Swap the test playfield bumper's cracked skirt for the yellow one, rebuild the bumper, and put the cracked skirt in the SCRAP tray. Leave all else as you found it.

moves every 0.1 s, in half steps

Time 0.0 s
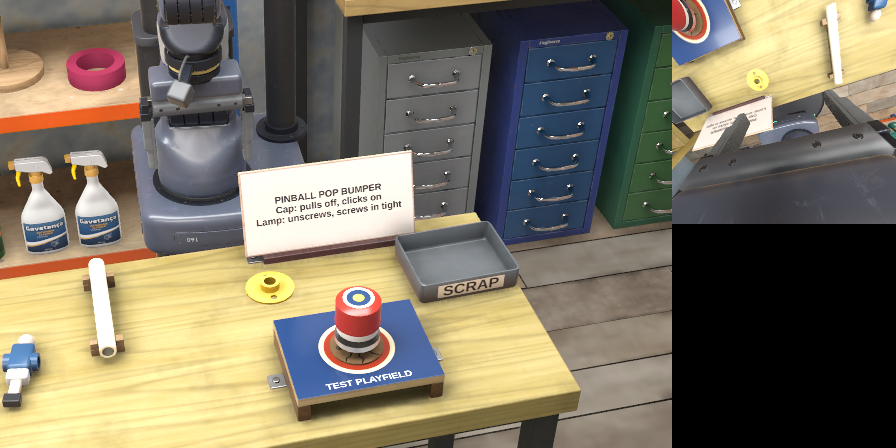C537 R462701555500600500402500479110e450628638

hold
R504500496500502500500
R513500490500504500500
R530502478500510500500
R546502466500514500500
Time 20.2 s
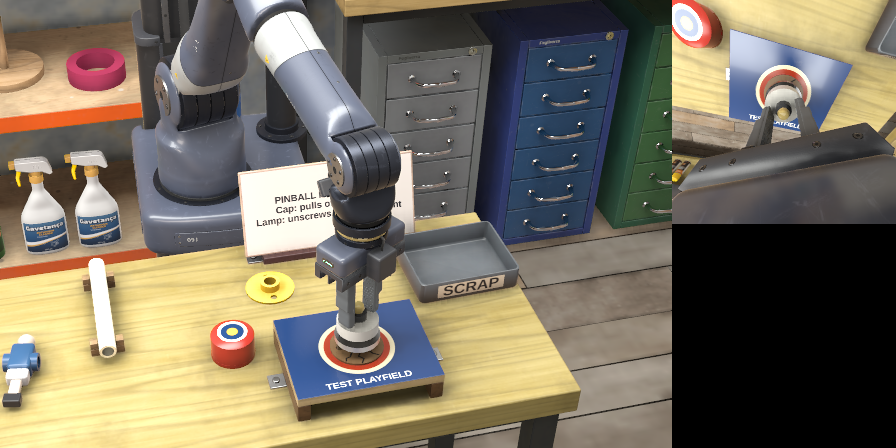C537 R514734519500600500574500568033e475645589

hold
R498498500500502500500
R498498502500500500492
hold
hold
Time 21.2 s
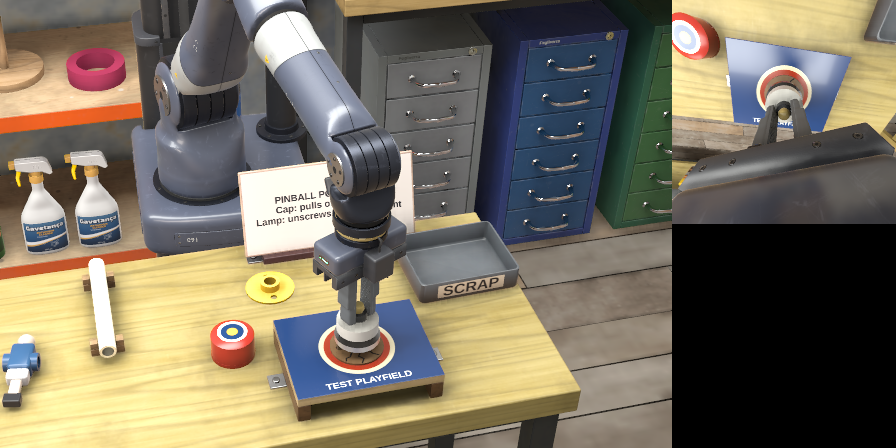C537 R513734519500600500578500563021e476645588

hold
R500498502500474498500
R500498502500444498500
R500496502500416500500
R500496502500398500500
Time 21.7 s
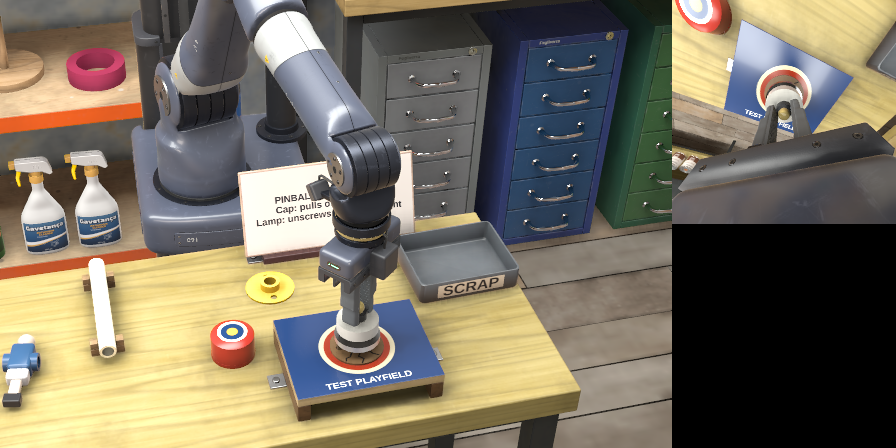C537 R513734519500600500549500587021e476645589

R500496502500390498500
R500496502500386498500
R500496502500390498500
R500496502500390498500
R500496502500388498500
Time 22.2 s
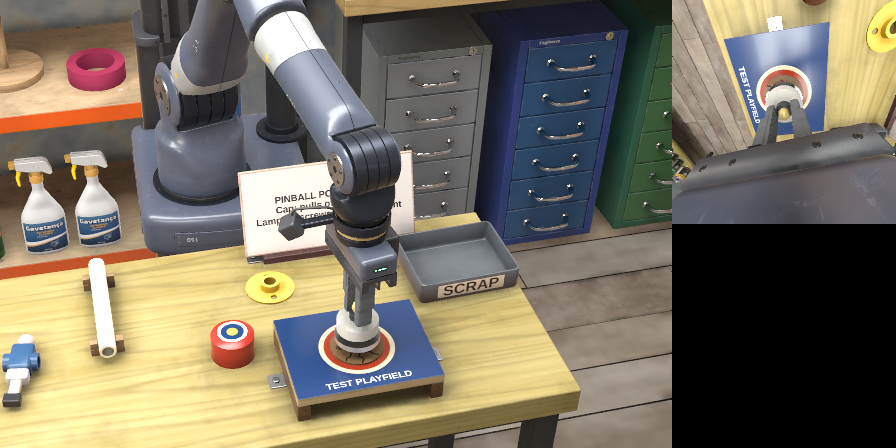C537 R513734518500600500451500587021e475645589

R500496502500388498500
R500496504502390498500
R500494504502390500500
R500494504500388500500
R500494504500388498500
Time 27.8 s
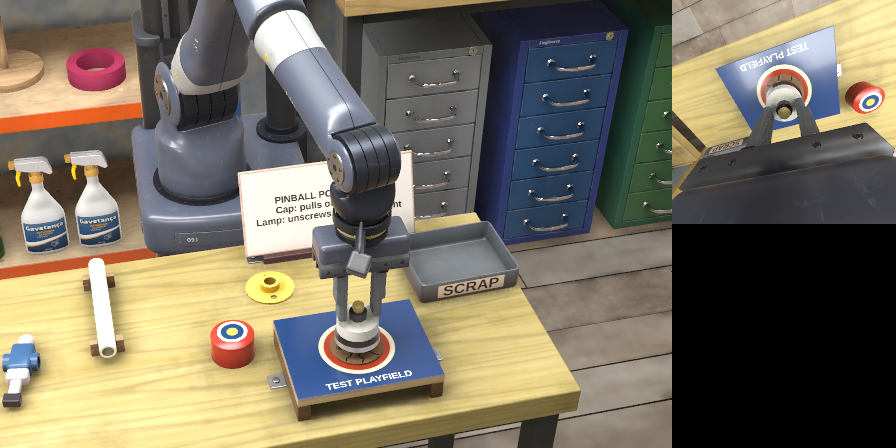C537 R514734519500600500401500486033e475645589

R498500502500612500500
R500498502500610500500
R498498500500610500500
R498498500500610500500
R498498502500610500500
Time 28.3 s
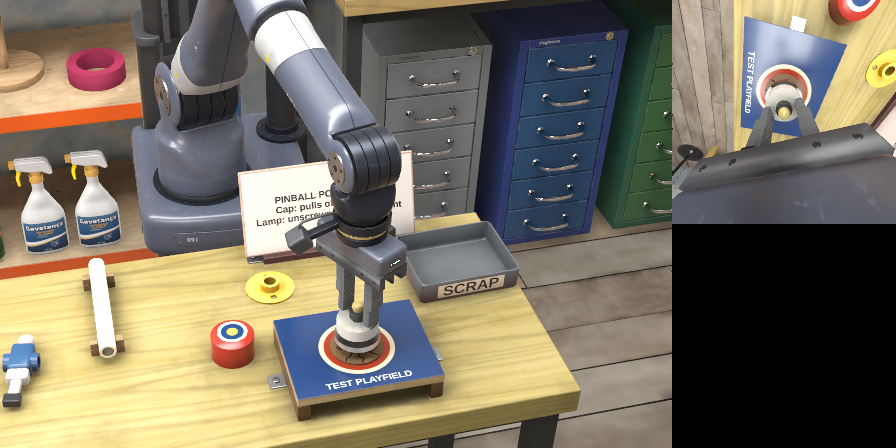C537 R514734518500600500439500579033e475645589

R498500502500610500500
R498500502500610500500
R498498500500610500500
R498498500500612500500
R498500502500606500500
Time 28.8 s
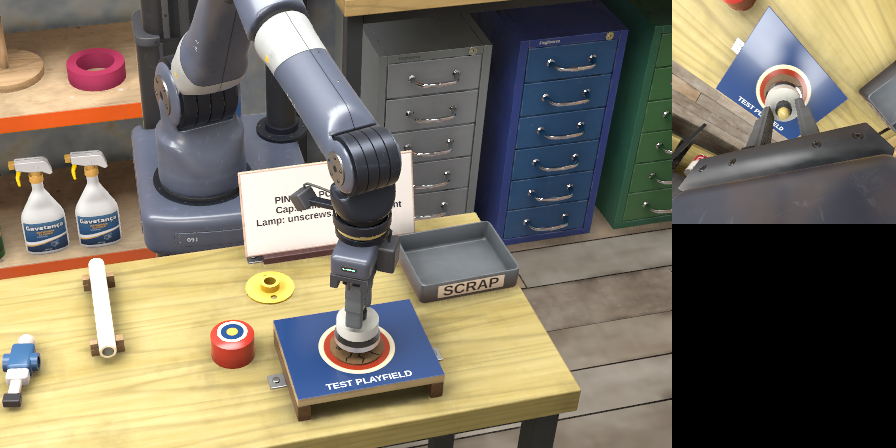C537 R514734519500600500537500593033e475645589

R498500502500590500500
R498498502500564500500
R498498500500534500500
hold
hold
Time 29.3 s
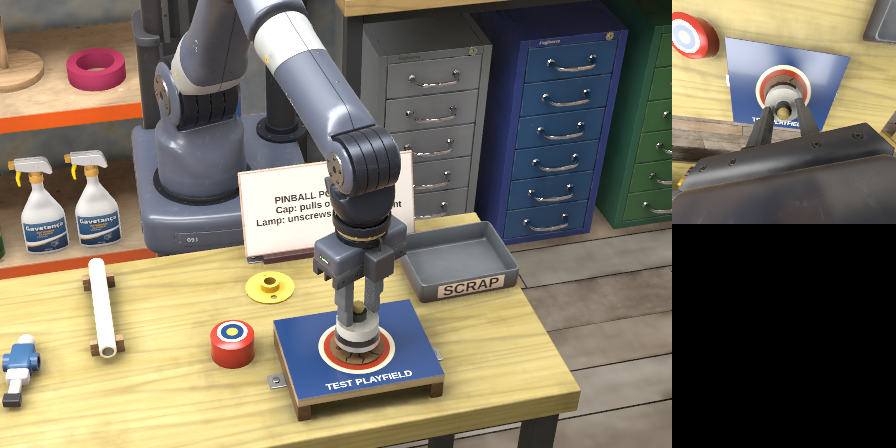C537 R514734519500600500578500563033e475645588

R498498502500500500492
hold
R498498502498500500492
R498498500498500500492
R500498502
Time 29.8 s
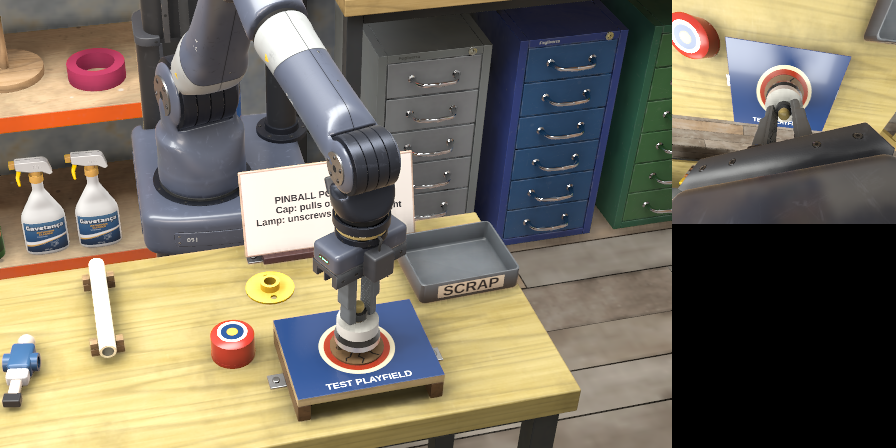C537 R513734519500600500578500563022e475645589

R500498502500500500492
hold
hold
R500498502500474500500
R500496502500444500500
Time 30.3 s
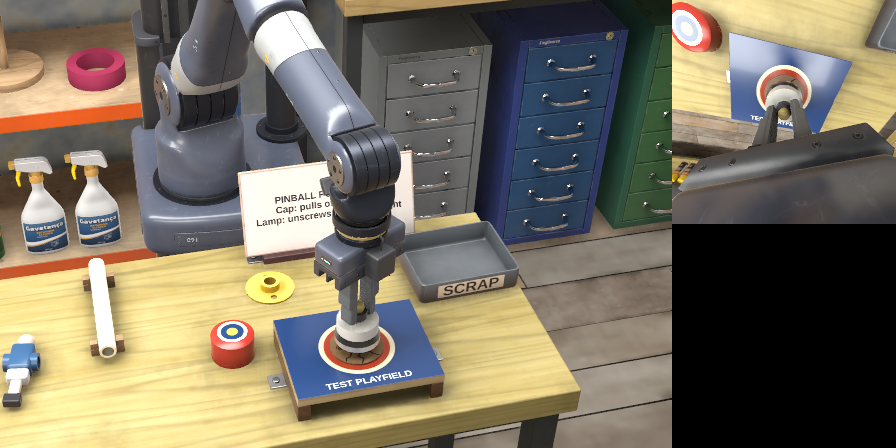C537 R513734519500600500569500573021e475645589

R500496502500416500500
R500494502500398498500
R500494502500388498500
R500494502500388500500
R500494502500390500500
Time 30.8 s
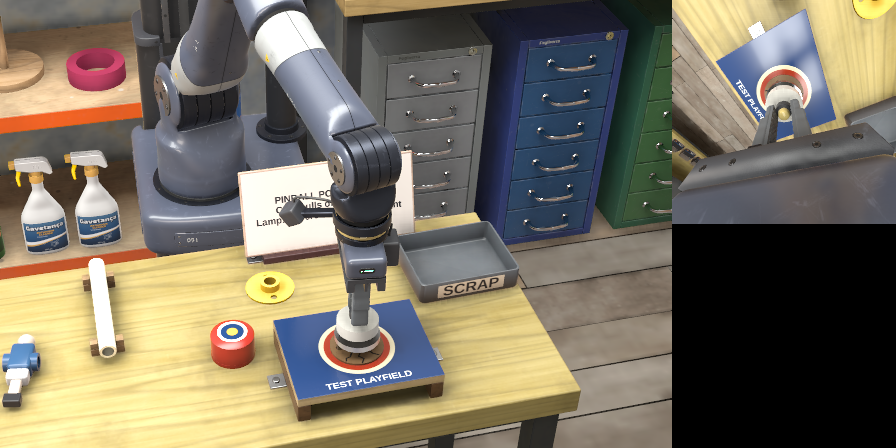C537 R513734518499600500479500598021e475645589

R500492502502390498500
R500492502502390498500
R500492502500388498500
R500492502500388500500
R500492502500388500500
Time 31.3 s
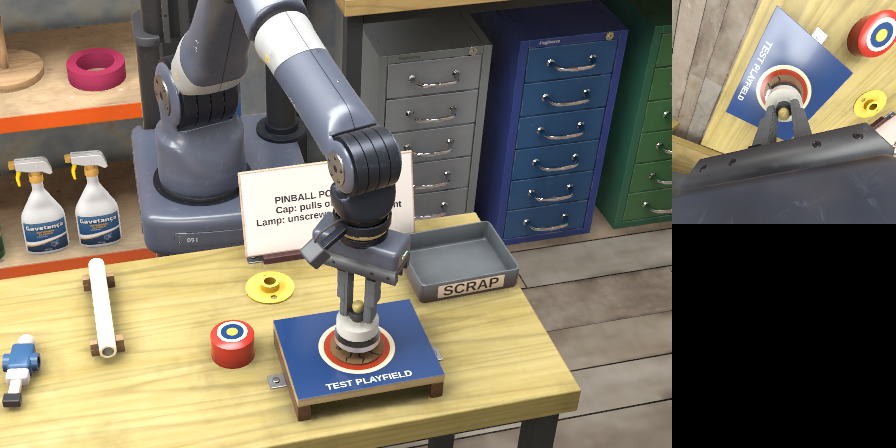C537 R513734518500600500405500532021e475645589

R500494502500388498500
R500494502500388498500
R500494502500390500500
R500494502500390500500
R500494502500388498500
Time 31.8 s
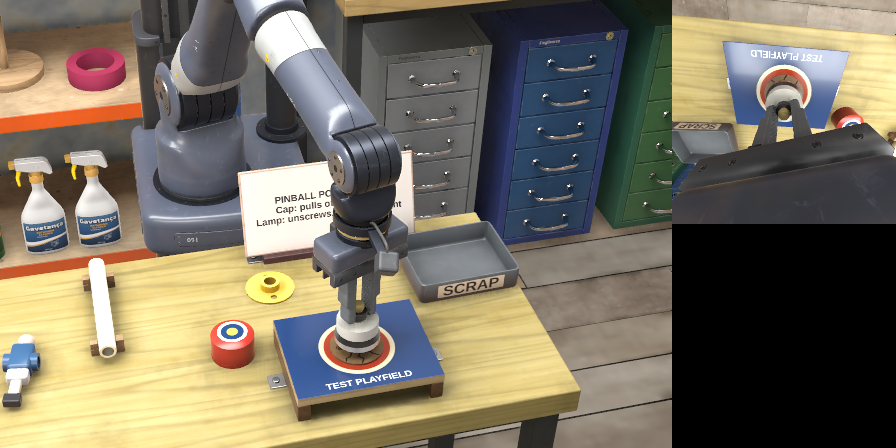C537 R513734518500600500426500433021e476645589

R500494502500388498500
R500494502500390500500
R500494502500390500500
R500494502500390498500
R500494502502390498500
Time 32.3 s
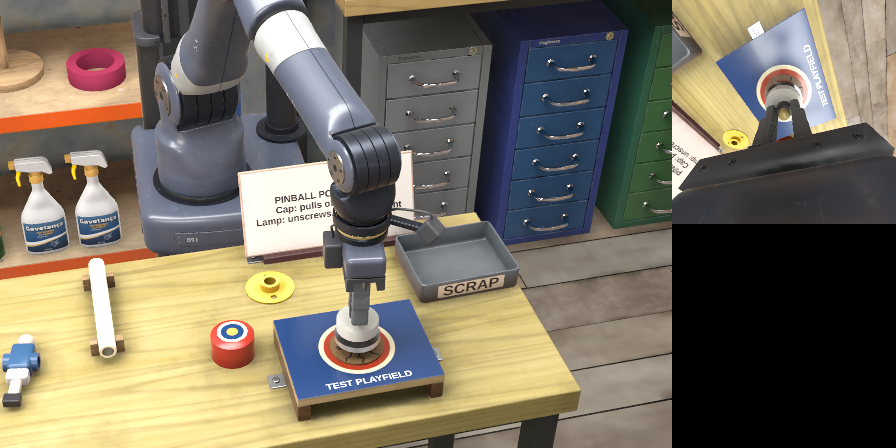C537 R513734518500600500519500402021e475645589

R500494502502390500500
R500494502500388500500
R500494502500390498500
R500494502500388498500
R500494502500390500500
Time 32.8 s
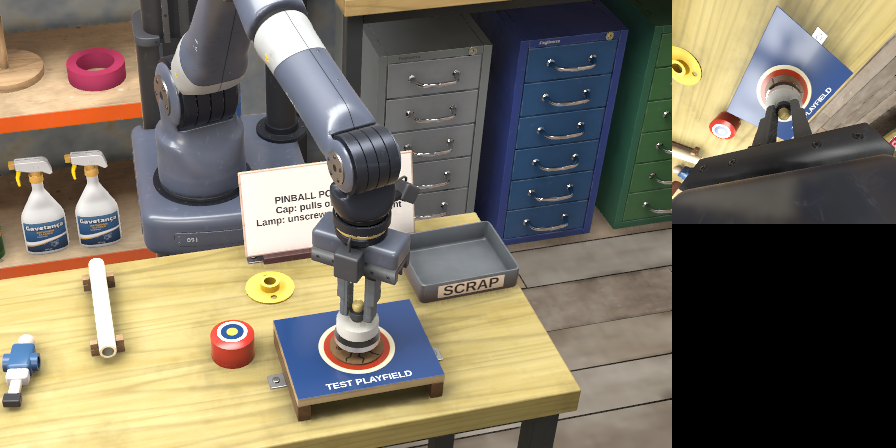C537 R513734519500600500595500468021e475645589

R500494502500394500500
R500494502500410498500
R500494502500432498500
R500494502500462500500
R500494502500486500500
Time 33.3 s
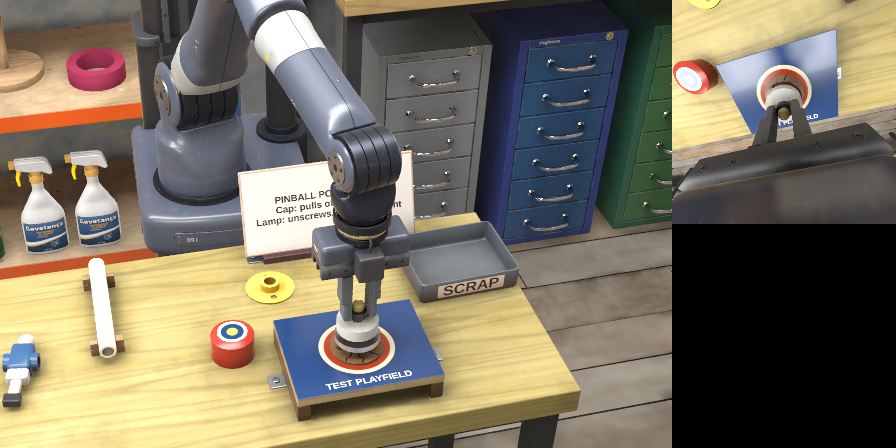C537 R513734519500600500596500529021e475645589

hold
hold
R498498502500500500500
hold
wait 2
R498498502500500500512
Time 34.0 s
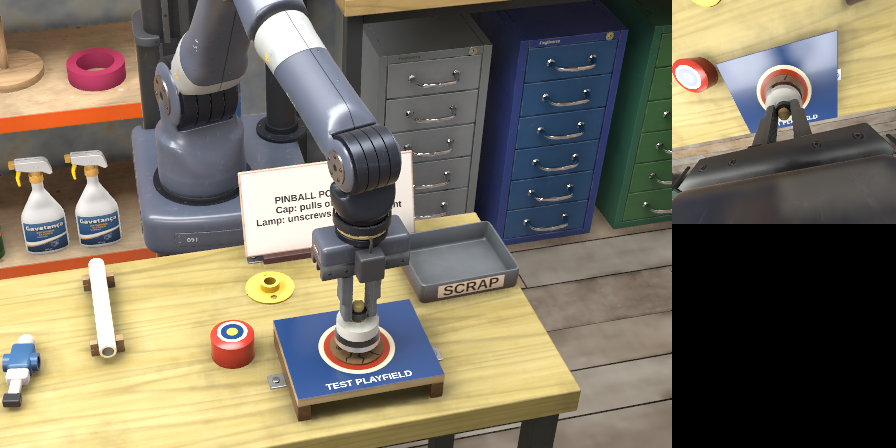C537 R513734519500600500595500531021e475645589

hold
hold
hold
R498498500500504500500
R498496502500526500500
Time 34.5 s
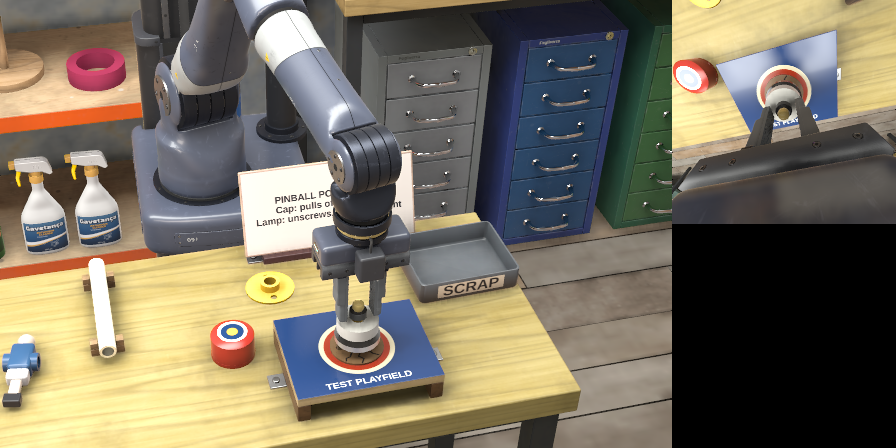C537 R513734519500600500596500527033e475645589

R500496502500554500500
R500496502500582500500
R498498500500600500500
R498498500500608500500
R498500502500610500500
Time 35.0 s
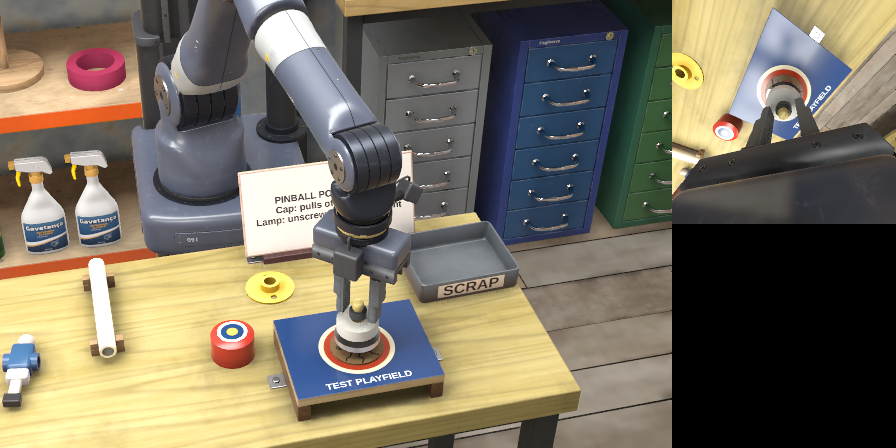C537 R514733519500600500589500454033e475645589

R498500502500608500500
R498498500500610500500
R498498500500612500500
R498500502500610500500
R498500502500610500500
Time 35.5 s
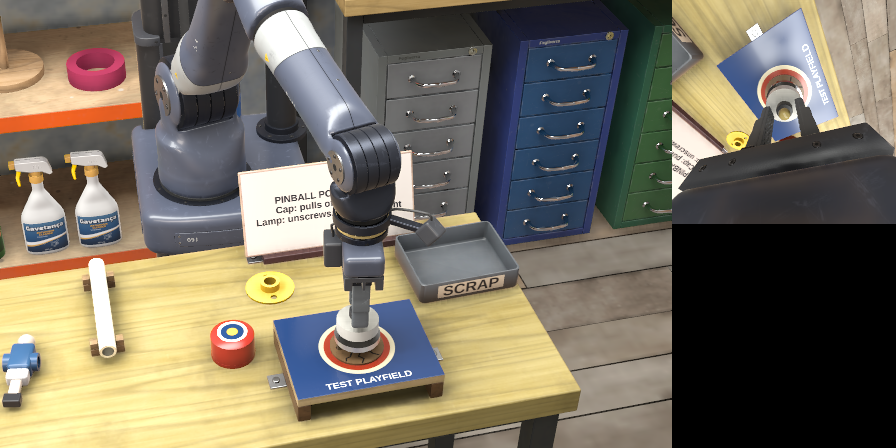C537 R514734519500600500495500400033e475645589

R498500502500610500500
R498498500500598500500
R498498500500578500500
R498500502500548500500
R498500502
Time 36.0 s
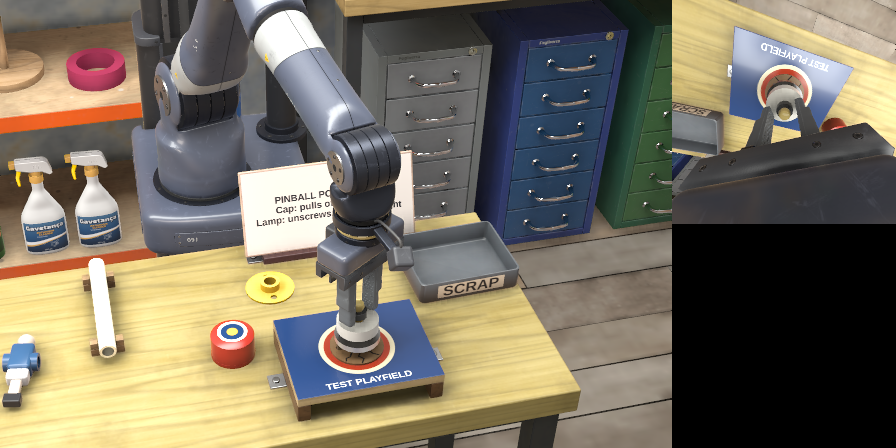C537 R514734519500600500432500427033e475645589

hold
R498498500500500500492
hold
hold
R498498502500500500492
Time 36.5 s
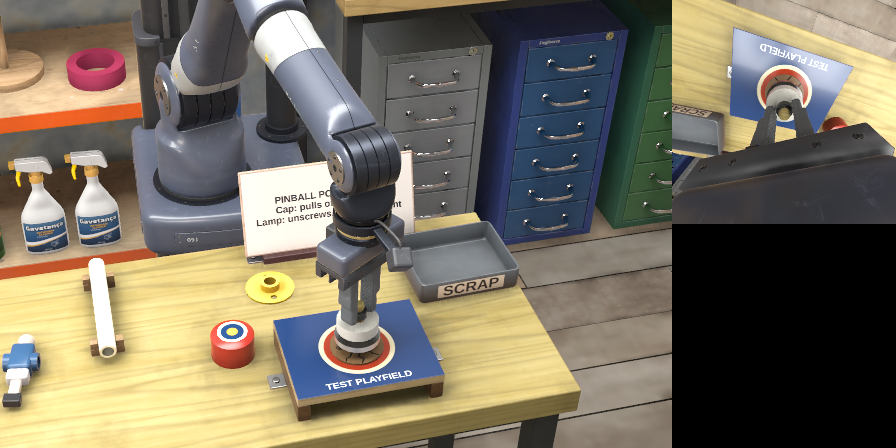C537 R513734518500600500432500427022e475645589

hold
hold
R498498502500500500492
hold
hold
R500496502500470500500
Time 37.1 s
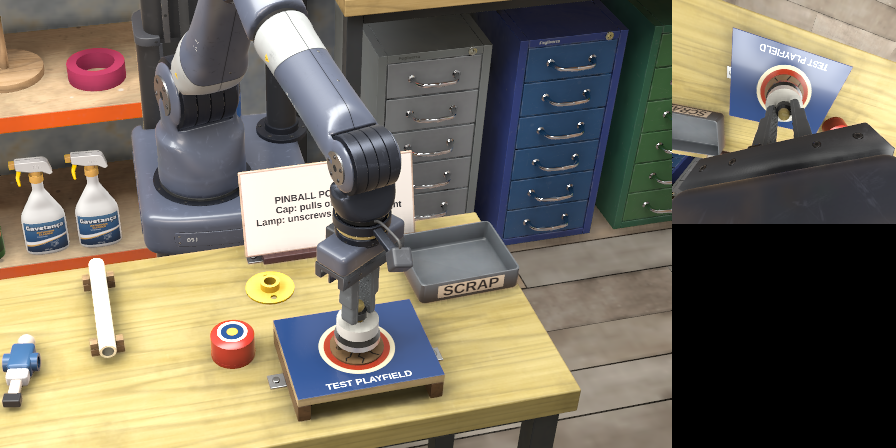C537 R513734518500600500432500427021e475645589

R500496502500438500500
R500496502500412500500
R498494502500396498500
R498494502500390498500
R498494502500390500500
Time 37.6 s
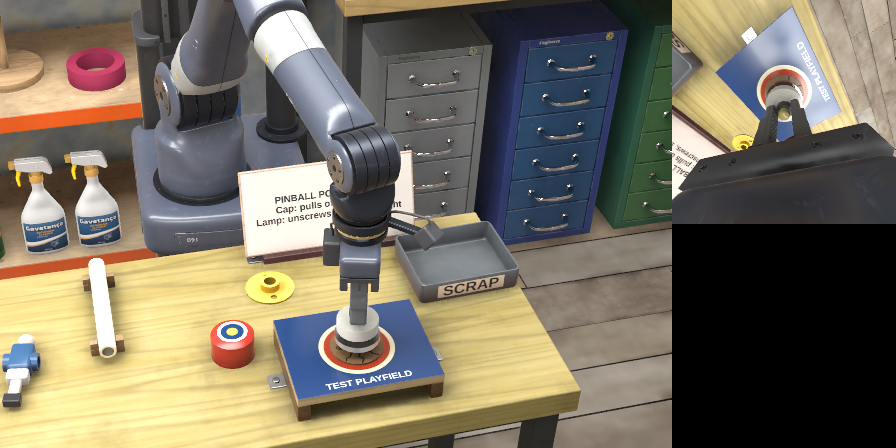C537 R513734518500600500506500400021e475645589

R500492502500390500500
R500494502500390498500
R498494502500390500500
R498498502500388500500
R498498502500388500500
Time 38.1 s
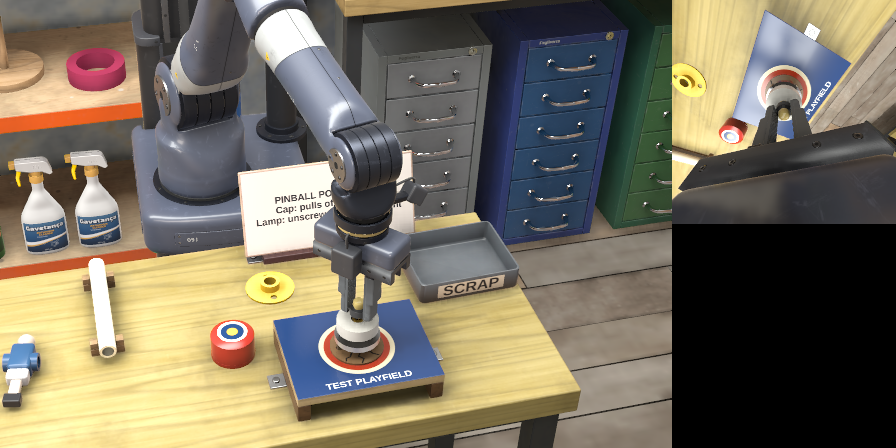C537 R514733519500600500589500455021e475645589

R498500500500392498500
R498500500500406498500
R498498502500426500500
R498498502500458500500
hold
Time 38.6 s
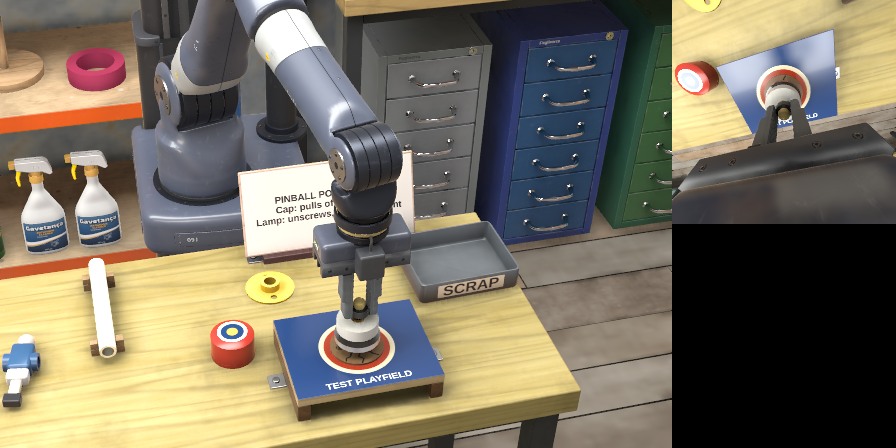C537 R514733519500600500596500529021e475645589

hold
R498498500500500500500
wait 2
R498488502500502500500
R496476504500508500500
R495472511498520500500
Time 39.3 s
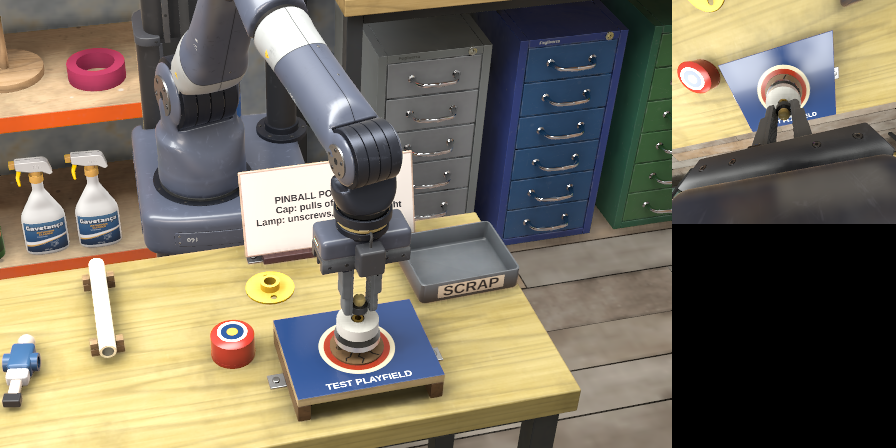C537 R514731519500600500596500527021e475644589

R494478519500530500500
R492490531500534500500
R490502537500536500500
R489510542500536500500
R487516542500538500500
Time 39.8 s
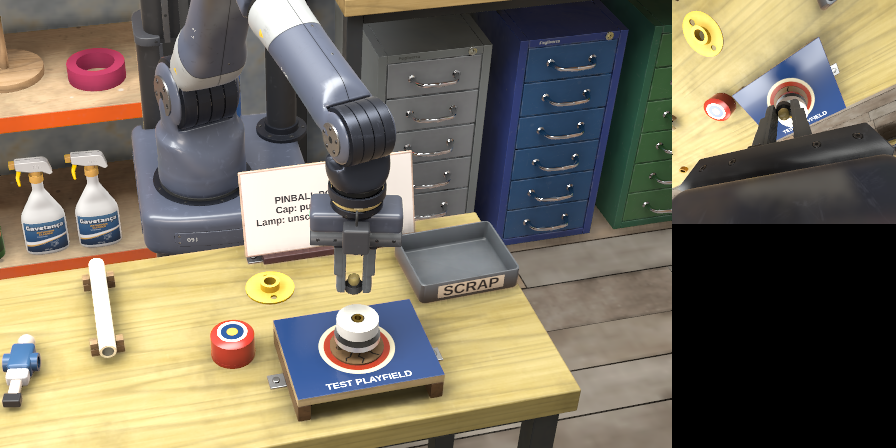C537 R512729527500600500600500496021e473640596

R487520544500536500500
R489522544500536500500
R489526544500536500500
R487528542500536500500
R487530542500536500500
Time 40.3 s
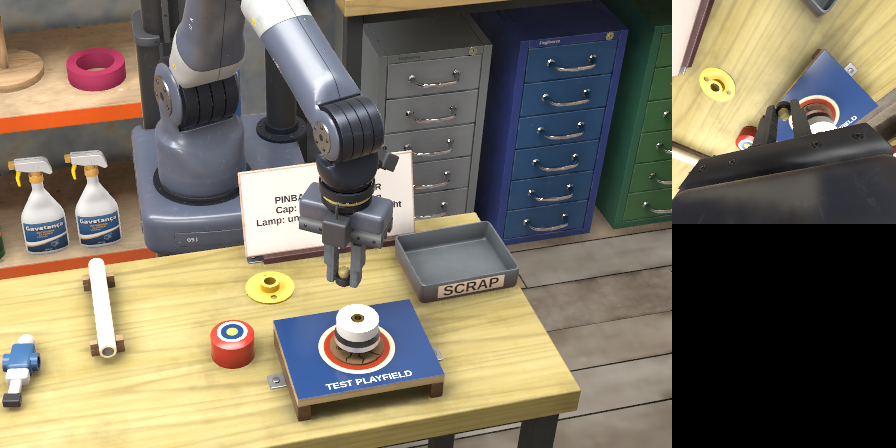C537 R509736538500600500592500462021e470636602

R489532542500536500500
R491532539500536500500
R490532537500536500500
R490534533500538500500
R491534529500536500500
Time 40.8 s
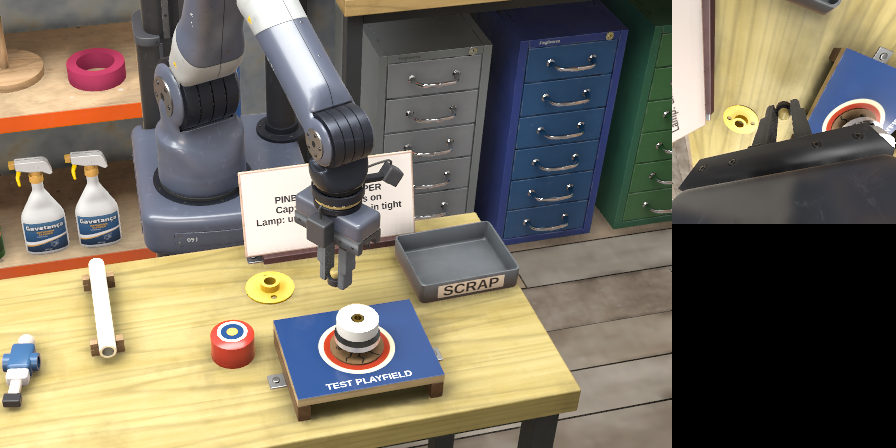C537 R506745549500600500573500432021e470635606

R493534523500536500500
R494532517500534500500
R497528510502522500500
R498522504
R498512500
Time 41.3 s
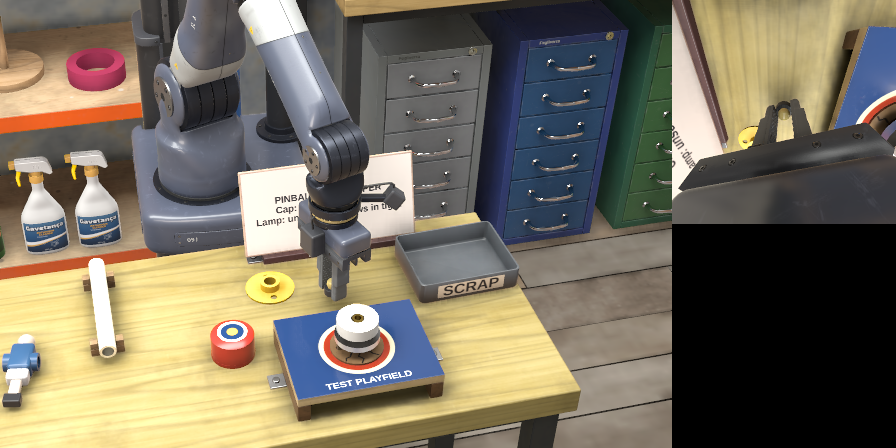C537 R505754553500600501555501417021e471636604

hold
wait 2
R498500500
R498502500
R498506500
R500508500
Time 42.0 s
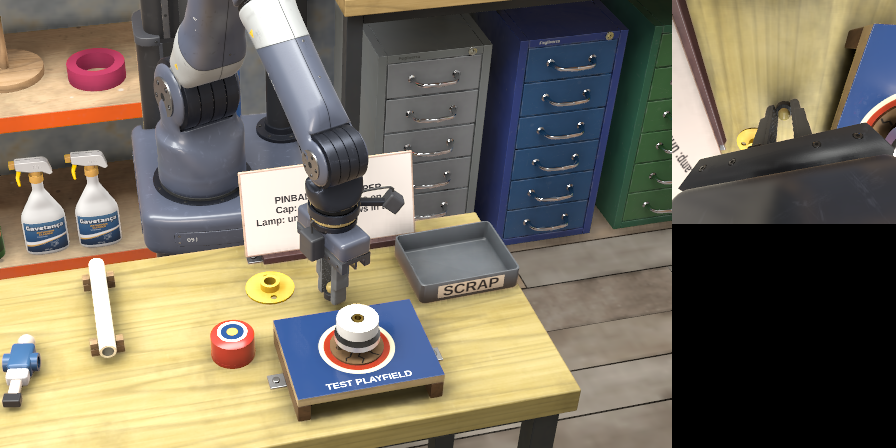C537 R505755552500600501556501417021e472637603

R500506500
R498500500
hold
hold
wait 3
R500500500498500500517
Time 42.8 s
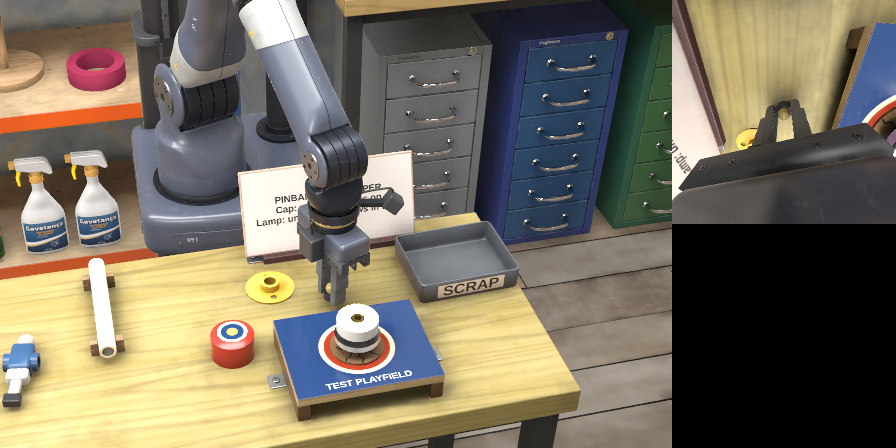C537 R505755552500600500556501417022e472637603

hold
hold
hold
R498494502500500498532
R498482502
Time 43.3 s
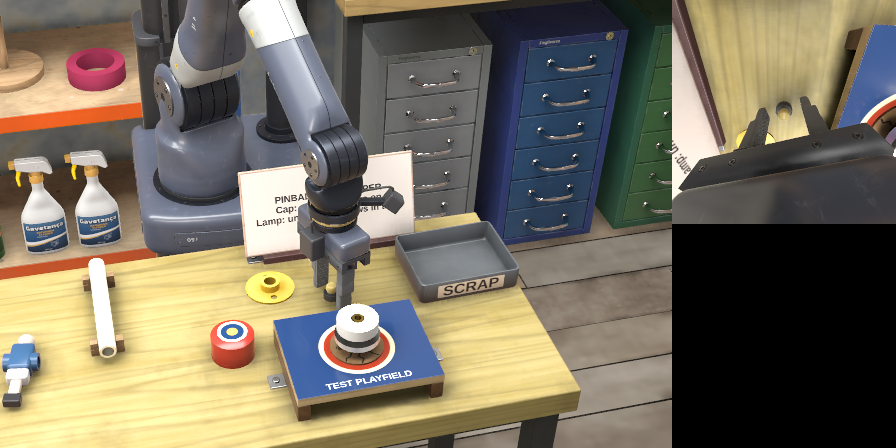C537 R505754553500600500556500417051e472636603

R498468500
R500452498500502500500
R501440490500504500500
R506430469500506500500
R512430448500510500500
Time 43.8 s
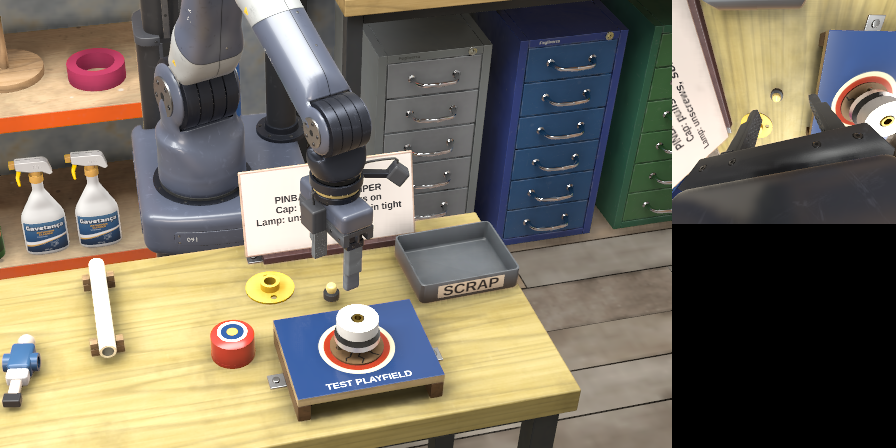C537 R506739548500600500553499415070e468634608

R516440430502510500500
R518454417502510500500
R519468409500510500500
R520482411498510500500
R519500421498510500500
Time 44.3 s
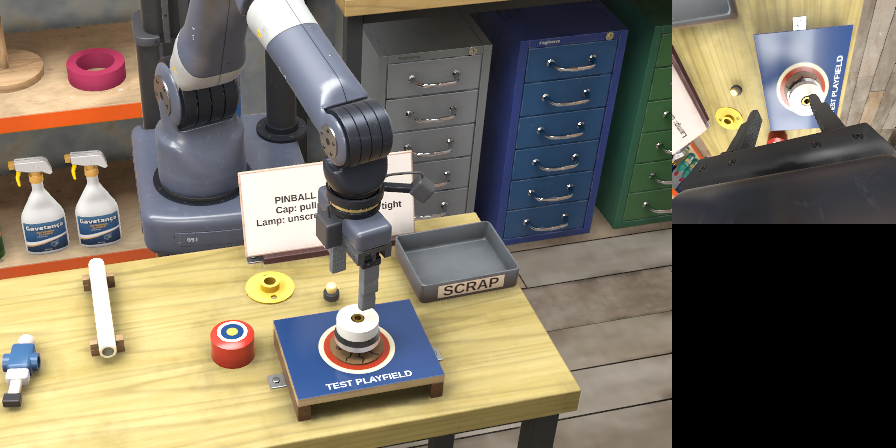C537 R512730525500600500544500410070e472640596

R513518442500508500500
R506532469500506500500
R503538490
R500532500
R498520502
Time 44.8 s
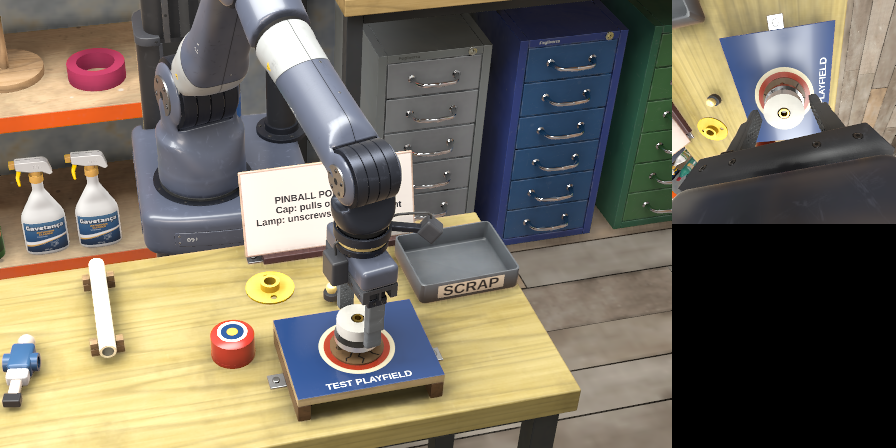C537 R514739519500600500541501409070e476646587

R498508502
hold
hold
R498498502500500500492
hold
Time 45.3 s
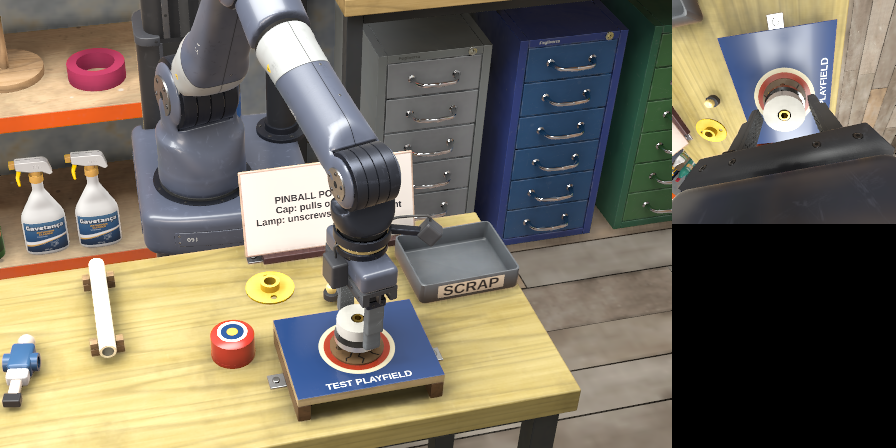C537 R514739519500600500541500409063e476646587

hold
R498498500500500500492
hold
R498498500500500500492
hold
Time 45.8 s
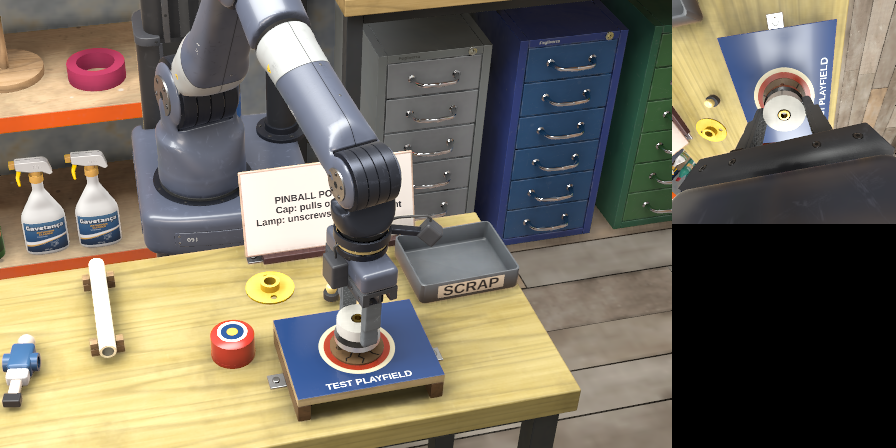C537 R514739519500600500541501409052e476646587

hold
hold
R498498502500500498492
hold
hold
R498486502
